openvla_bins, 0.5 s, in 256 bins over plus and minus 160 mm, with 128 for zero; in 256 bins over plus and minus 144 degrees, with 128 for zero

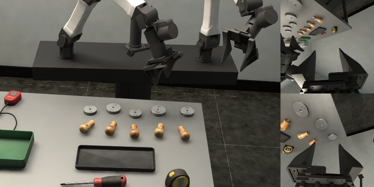R 77 -54 1761, 36 89 27, 60 -44 67, 75. L 328 -101 1662, -59 73 -34, 76 35 -55, 75. Camera 1035, 5 -84 -54

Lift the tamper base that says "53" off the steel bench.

195 160 137 125 123 123 255 127 127 127 128 128 128 255
